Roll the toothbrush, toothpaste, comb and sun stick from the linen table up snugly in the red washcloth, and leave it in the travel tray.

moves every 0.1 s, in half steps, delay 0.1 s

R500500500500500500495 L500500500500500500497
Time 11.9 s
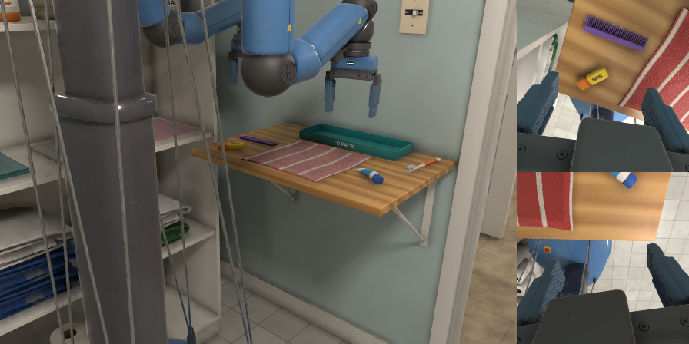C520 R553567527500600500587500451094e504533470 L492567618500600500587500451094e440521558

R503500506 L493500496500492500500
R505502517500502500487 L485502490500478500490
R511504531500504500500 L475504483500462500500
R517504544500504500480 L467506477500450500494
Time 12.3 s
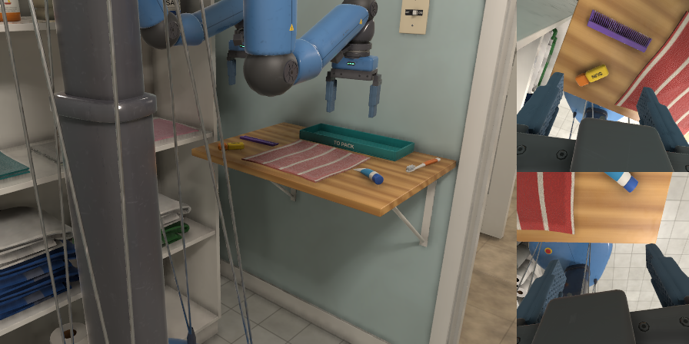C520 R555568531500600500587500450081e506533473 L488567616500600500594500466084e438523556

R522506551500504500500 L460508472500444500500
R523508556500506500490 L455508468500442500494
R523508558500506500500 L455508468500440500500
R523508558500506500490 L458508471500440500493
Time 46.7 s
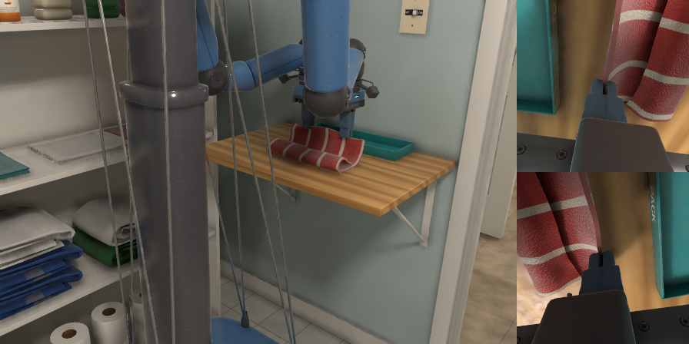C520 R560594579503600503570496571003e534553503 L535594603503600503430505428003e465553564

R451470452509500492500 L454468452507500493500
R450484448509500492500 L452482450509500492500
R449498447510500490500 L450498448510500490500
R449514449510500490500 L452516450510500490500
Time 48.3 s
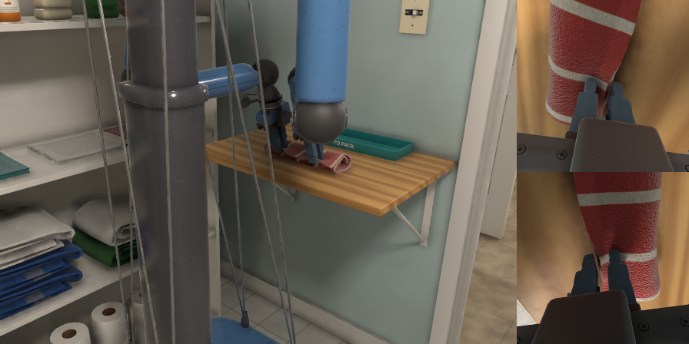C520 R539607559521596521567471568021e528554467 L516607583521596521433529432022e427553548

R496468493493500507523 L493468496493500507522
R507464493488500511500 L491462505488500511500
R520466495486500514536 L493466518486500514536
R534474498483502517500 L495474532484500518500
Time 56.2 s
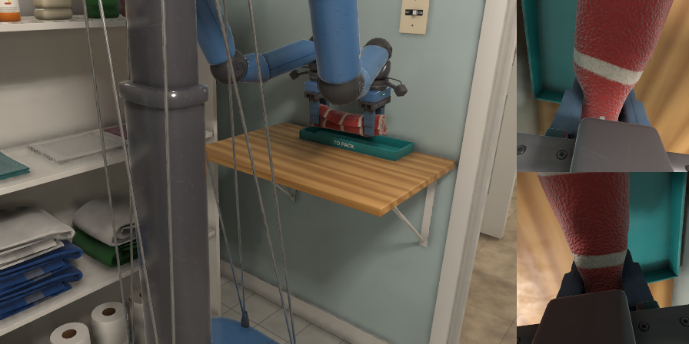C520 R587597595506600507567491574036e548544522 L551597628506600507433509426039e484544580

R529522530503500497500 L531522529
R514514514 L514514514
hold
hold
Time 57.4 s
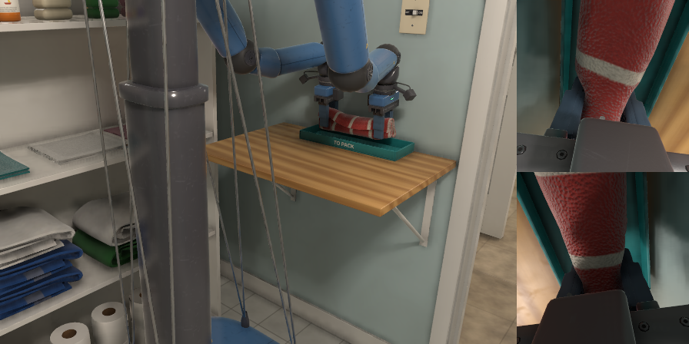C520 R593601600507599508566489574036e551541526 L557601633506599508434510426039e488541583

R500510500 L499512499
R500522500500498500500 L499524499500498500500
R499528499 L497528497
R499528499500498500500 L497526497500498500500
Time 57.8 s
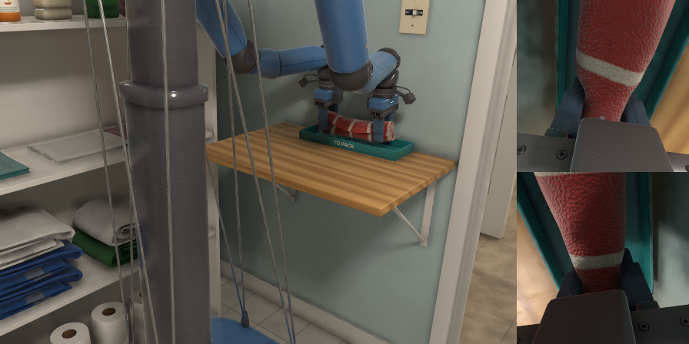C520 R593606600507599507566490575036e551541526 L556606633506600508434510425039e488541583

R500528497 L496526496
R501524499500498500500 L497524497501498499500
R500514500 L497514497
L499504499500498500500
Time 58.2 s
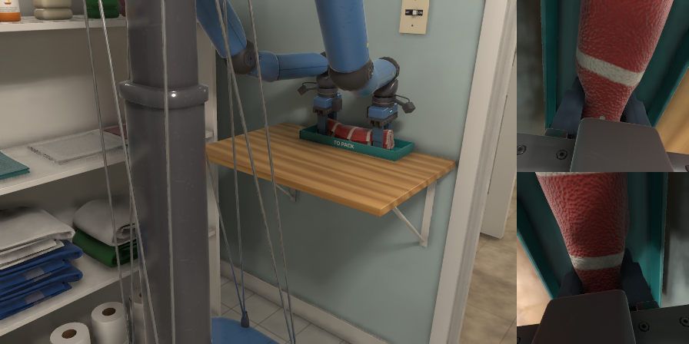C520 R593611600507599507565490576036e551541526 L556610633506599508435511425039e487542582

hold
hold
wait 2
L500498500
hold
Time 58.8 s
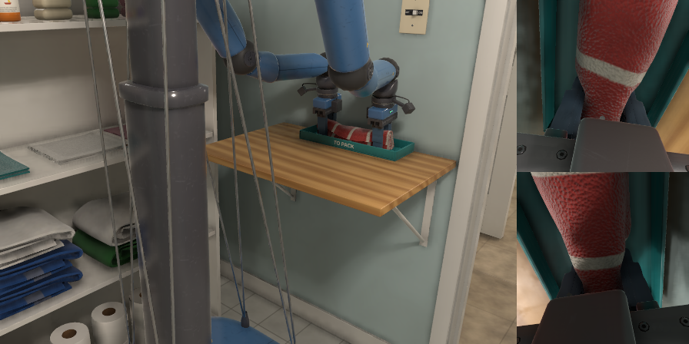C520 R593611600507599507565490575036e551541526 L556610633506599508435510424039e487541582

hold
hold
R500500500500500500540 L499498501500500500540
R500500500500500500540 L499498501500500500540
R500498500500500500540 L499500499500500500540
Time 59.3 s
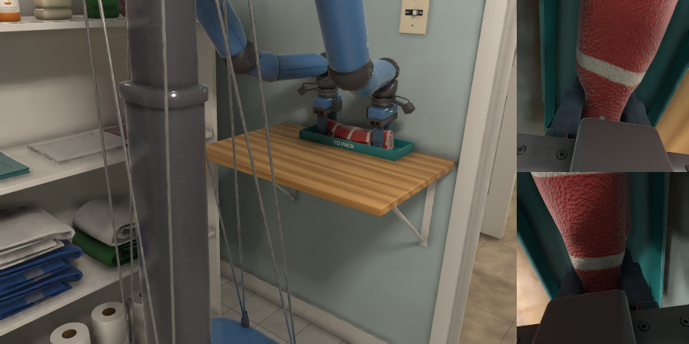C520 R593611600507599507565490575037e551541526 L556610633506599508435510424039e487541582

R499498499500500500536 L499500499500500500540
L500500500500500500527
hold
R500500500
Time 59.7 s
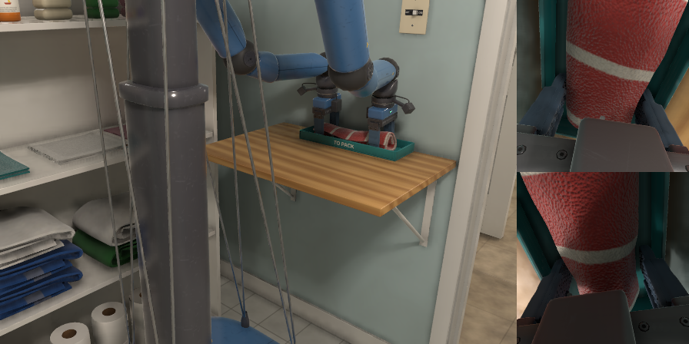C520 R593610600507599507565490575080e551541526 L556610633506599508435510425079e487541583

hold
R500490500500500500503 L499490499500500500503
R499472499 L497472497
R496458496500500500504 L497458494500500500504
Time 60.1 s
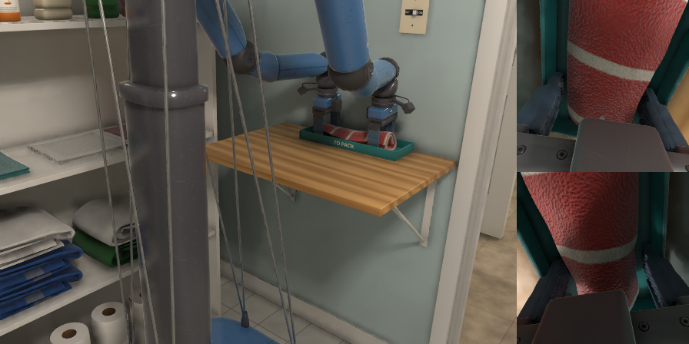C520 R593609600507599508565490575083e551541526 L556609633506599508435510424083e487542582

R496452493 L497452494
R493450484500500500503 L486450488
R485450470 L471450481
R477452453 L457452472500500500505
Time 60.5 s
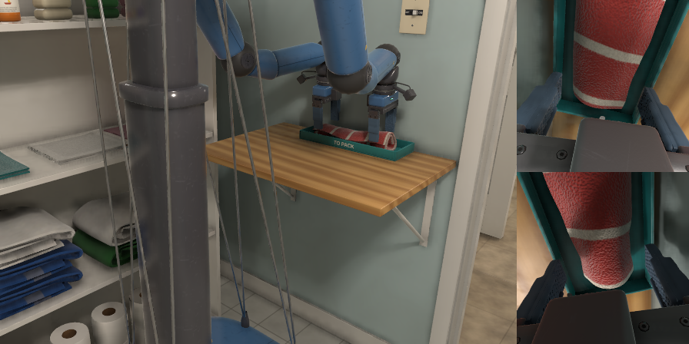C520 R592598598507599508565489575090e549544522 L553598630506599508435510424087e483544579

R473452440 L446450464
R473456440500500500504 L446456464
R477464453 L457466469
R486478471499500501500 L474478481
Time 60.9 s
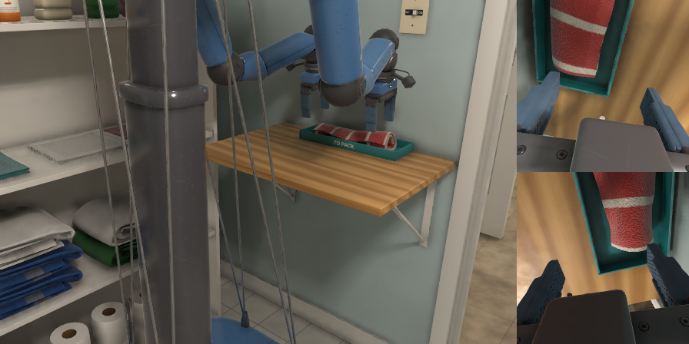C520 R586588585507599508565489575094e544549512 L542588623507599509435511425092e474549573

R496492487 L489492494
hold
hold
hold
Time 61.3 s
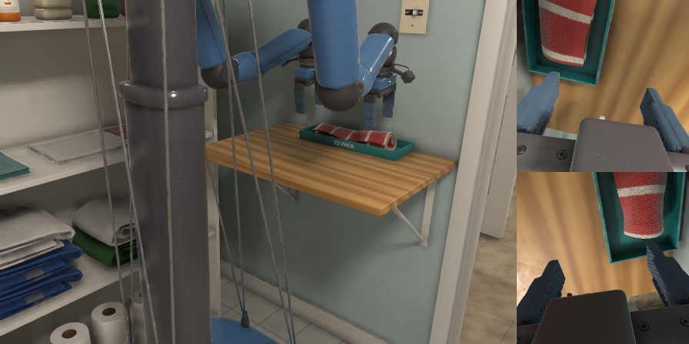C520 R585586583507599508565490575094e543550511 L540586622506599508435510424092e473550573

hold
hold
R497498500 L500498497
hold
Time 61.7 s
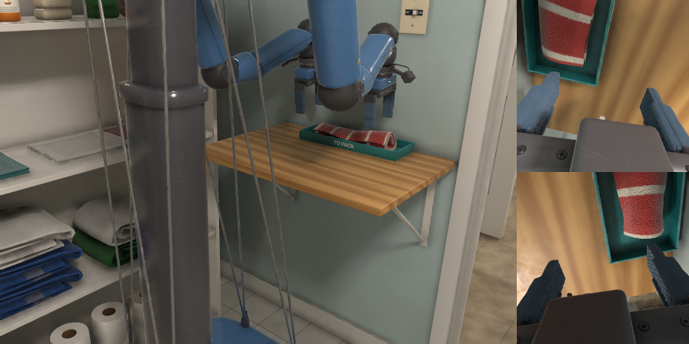C520 R584586583507599508565490575094e543550511 L540586622506599508435510424092e473550573

hold
hold
hold
hold
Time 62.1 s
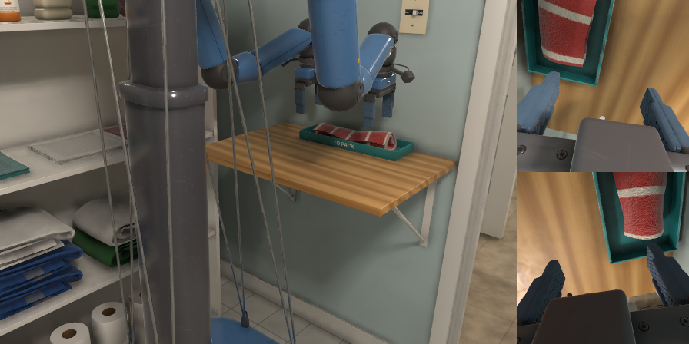C520 R584586583507599508565490575094e543550511 L540586621506599508435510424092e473550573

hold
hold
hold
hold
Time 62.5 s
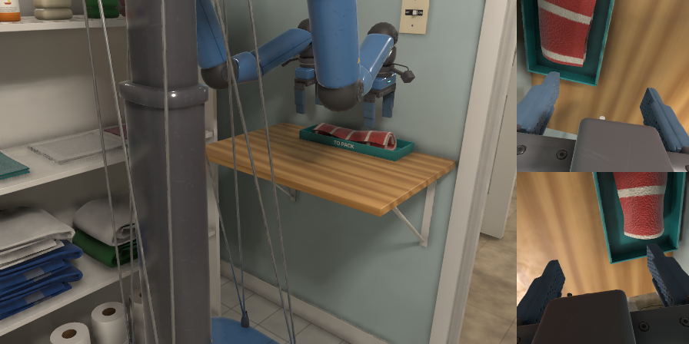C520 R584586583507599508565490575094e543550511 L540586621506599508435510424092e473550573

hold
hold
hold
hold
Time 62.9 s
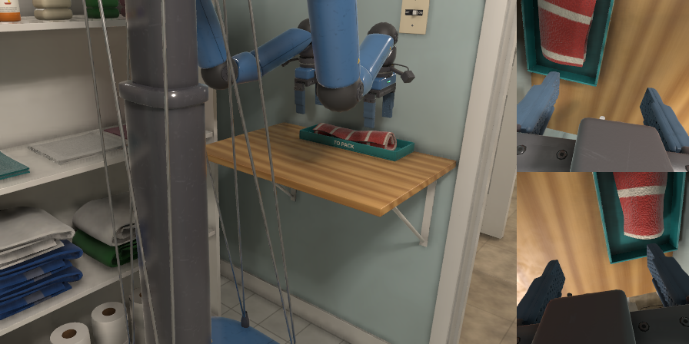C520 R584586583507599508565490575094e543550511 L540586621506599508435510424092e473550573

done
